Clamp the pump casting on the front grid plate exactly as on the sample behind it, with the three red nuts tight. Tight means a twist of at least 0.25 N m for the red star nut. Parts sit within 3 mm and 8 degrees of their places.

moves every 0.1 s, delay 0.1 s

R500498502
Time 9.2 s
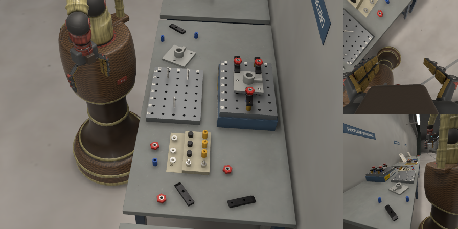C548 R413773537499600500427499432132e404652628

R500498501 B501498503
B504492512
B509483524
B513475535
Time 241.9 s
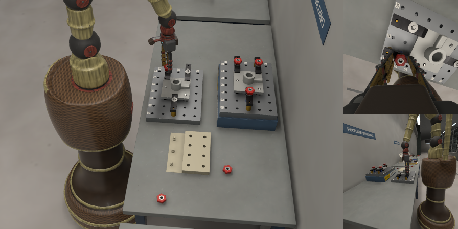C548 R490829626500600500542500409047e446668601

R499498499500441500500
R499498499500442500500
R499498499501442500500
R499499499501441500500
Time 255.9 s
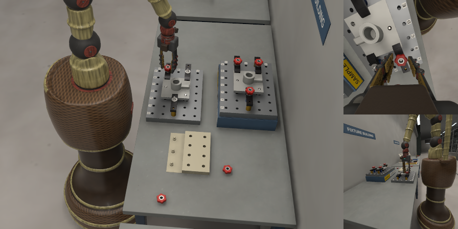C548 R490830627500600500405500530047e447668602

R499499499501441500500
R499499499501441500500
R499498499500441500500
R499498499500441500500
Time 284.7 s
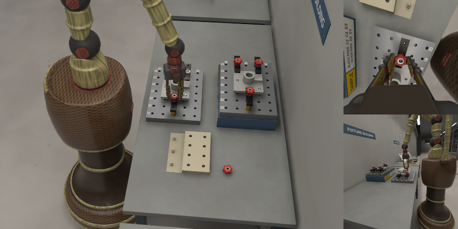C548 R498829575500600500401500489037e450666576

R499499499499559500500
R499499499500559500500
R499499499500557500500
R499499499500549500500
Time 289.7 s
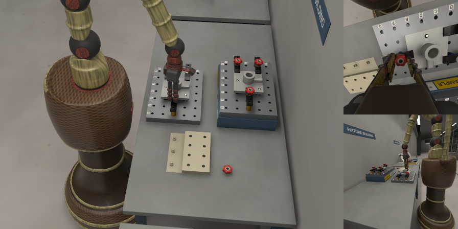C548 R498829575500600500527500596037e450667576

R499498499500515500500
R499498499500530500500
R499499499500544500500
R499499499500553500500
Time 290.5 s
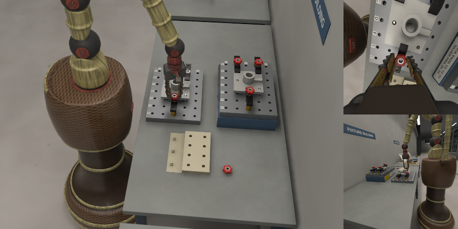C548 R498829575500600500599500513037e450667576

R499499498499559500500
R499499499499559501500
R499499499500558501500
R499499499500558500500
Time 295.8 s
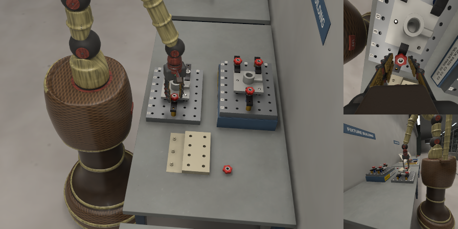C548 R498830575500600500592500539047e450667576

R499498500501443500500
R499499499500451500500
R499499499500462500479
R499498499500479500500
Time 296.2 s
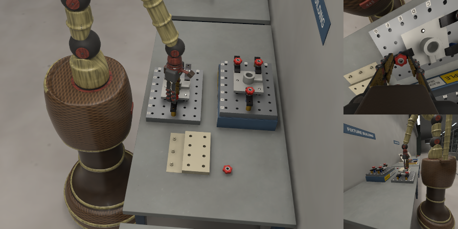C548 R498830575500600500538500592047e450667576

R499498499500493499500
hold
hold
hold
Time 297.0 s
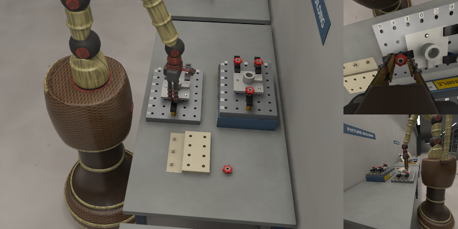C548 R498829575500600500527500596037e450667576

hold
hold
R499499499500502500500
R499499499500514500500
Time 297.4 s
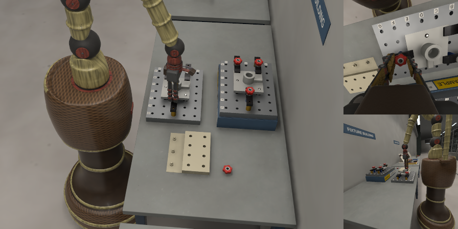C548 R498829575500600500527500596037e450667576

R499499499500529500500
R499499499500544500500
R499499499500554500500
R499499499500558500500
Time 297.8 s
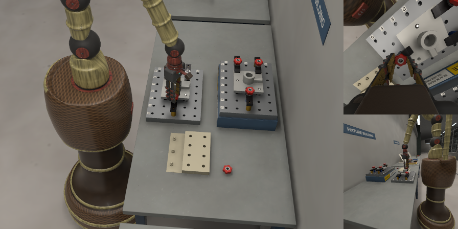C548 R498829575500600500570500571037e450667576

R499499499500559500500
R499499499500559500500
R499499499500558500500
R499499499500558500500
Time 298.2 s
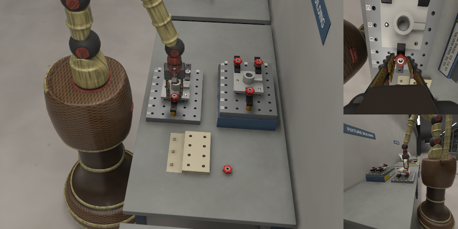C548 R498829575500600500600500492037e450667576

R499499499500559500500
R499499499500559501500
R499499499500559501500
R499499499500559500500
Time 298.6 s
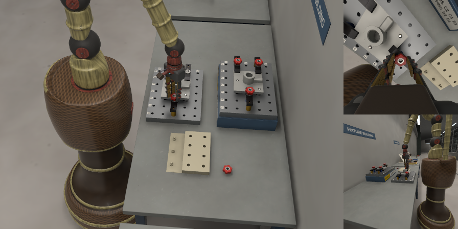C548 R498830575500600500558500419037e450667576

R499499499500559500500
R499499499500559500500
R499499499500559500500
R499499499500559500500
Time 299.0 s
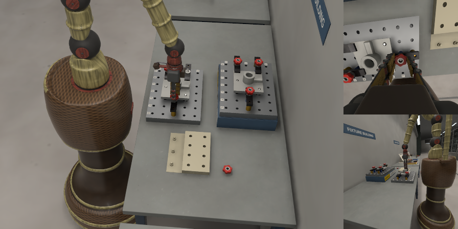C548 R498830575500600500474500403037e450667576

R499499499500558500500
R499499499500558500500
R499499499500559501500
R499499499500559501500
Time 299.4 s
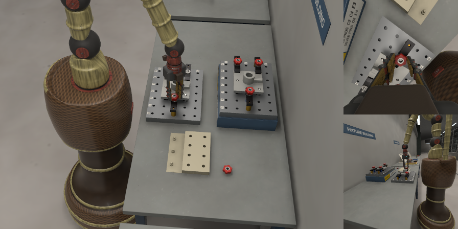C548 R498830575501600500410500457037e450667576

R499499499500559501500
R499499499499559501500
R499499499499559501500
R499499499500558501500
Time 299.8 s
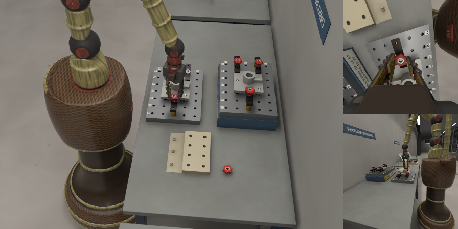C548 R498830575501600500410501543037e450667576

R499499498500557501500
R499499498500549501500
R499499498500538500510
R499499499500522500500
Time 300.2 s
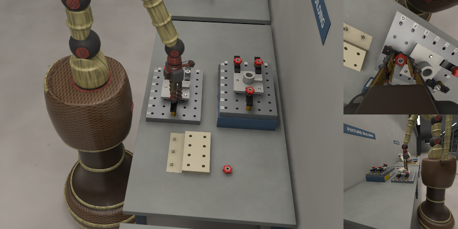C548 R498830575501600500465500594037e450667576

hold
hold
hold
hold
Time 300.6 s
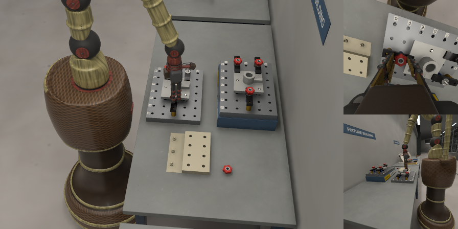C548 R498830575501600500477500597044e450667576

hold
hold
R499498499500485500500
R499498499500469500500
R499499499501456500500
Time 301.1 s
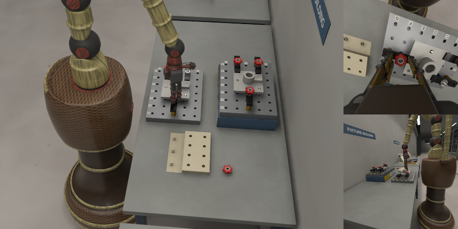C548 R498830575500600500469500595047e450667576

R499499499501447500500
R499499499500442500500
R499498499500441500500
R499498499500441500500
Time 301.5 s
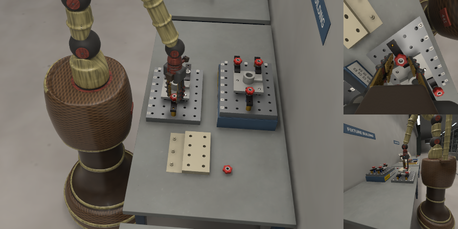C548 R498830575500600500413500549047e450667576

R499498499501442500500
R498499499501442500500
R499499499500441500500
R499499499500441500500
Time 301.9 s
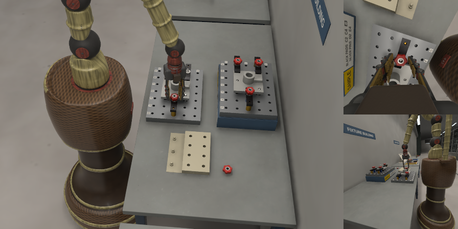C548 R498830575500600500407500464047e450667576

R499498499501441500500
R499498499501441500500
R499499499500442499500
R499499499500442499500
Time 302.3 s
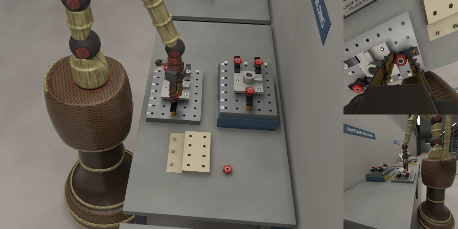C548 R498830575500600500468500405047e450667576

R499499499500441500500
R499498499500441500500
R499498499501441500500
R499498499501442500500
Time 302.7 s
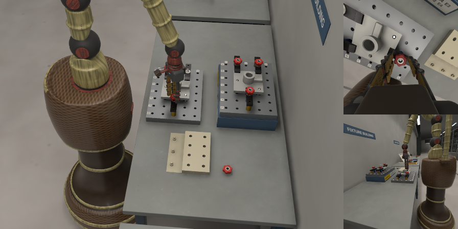C548 R498830575500600500552500415047e450667576

R499499499500442500500
R499499500500441499500
R499499500500441499500
R499498499500441500500
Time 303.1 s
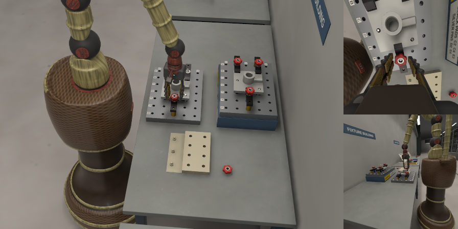C548 R498830575500600500599500486047e450667576

R499498499500441500500
R499499499501442500500
R499499499501443500500
R499498499500451500500
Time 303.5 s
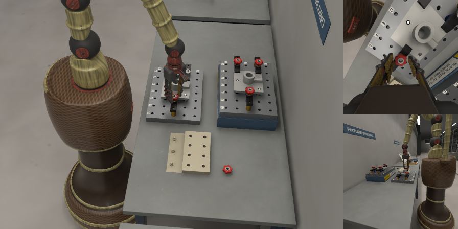C548 R498830575500600500574500567047e450667576

R499498499500462500479
R498499500500479500500
R499499499
hold
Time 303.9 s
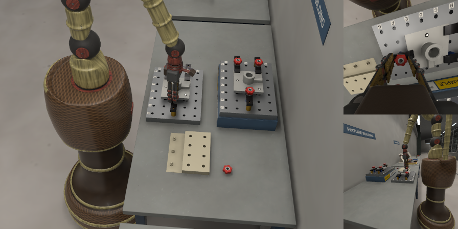C548 R498830575500600500527501596047e450667576

hold
hold
hold
hold
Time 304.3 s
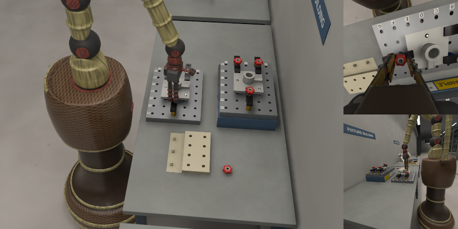C548 R498830575500600500527500596037e450667576

R499498499500502500500
R499498499500514500500
R499499499500528500500
R499499499500542500500
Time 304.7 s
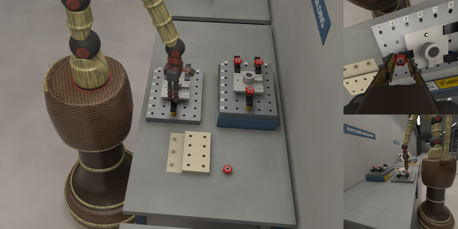C548 R498830575500600500535500594037e450667576

R499499499500552500500
R499499499500556500500
R499499499500557500500
R499499499499557500500
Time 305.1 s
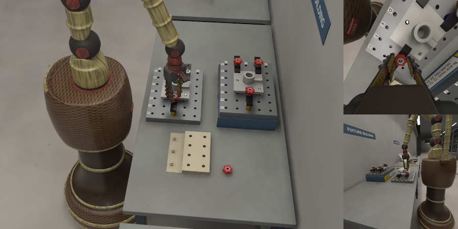C548 R498830575500600500588500548037e450667576

R499499499499557500500
R499499499500556500500
R499499499500556500500
R499499499500557500500
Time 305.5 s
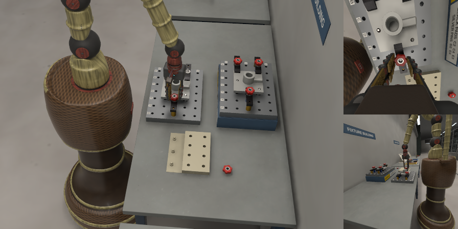C548 R498830575500600500594500466037e450667576

R499499499500557500500
R499499499500557500500
R499499499500557500500
R499499499500558501500
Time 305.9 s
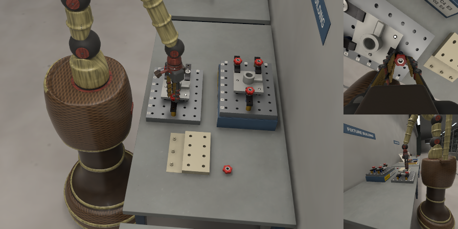C548 R498830575501600500537500407037e450667576

R499499499500558501500
R500499499500558500500
R501499499500557499500
R500499498500550500500
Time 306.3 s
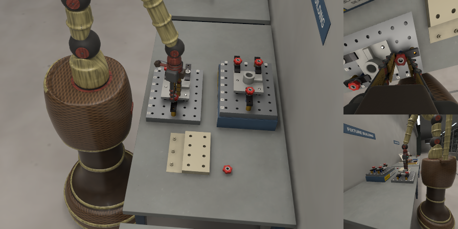C548 R497830575500600500457500410037e451667576

R500499498500539500500
R499499499499523500500
hold
hold
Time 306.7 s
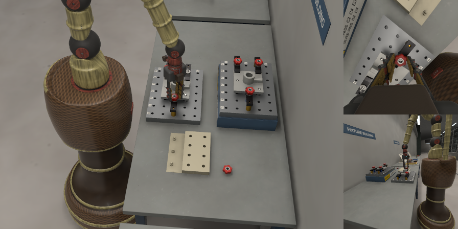C548 R498830575500600500416500446037e451667576

hold
R499499499500510500500
R499499499500519500500
R500499498500527500500
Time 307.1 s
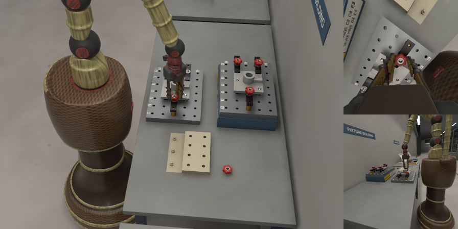C548 R498830575500600500413500451037e451667576

R500499498500531500500
R499499499500529499500
R499498500500524499500
R499498499499514500500
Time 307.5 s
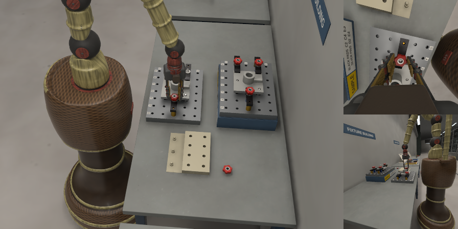C548 R498830575500600500401500488037e451667576

hold
R500498498500502500500
hold
hold
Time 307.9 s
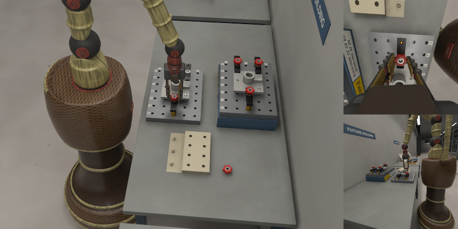C548 R498830575500600500400500499037e451667576

R499498498500501500511
hold
hold
hold
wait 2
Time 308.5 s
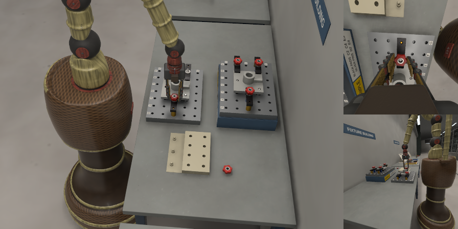C548 R498830575500600500400500499037e451667576

hold
R499499500
hold
hold
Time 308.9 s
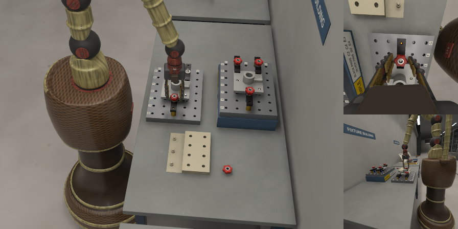C548 R498830575500600500400500500048e451667576

hold
hold
R499491499
R499484498500500500503
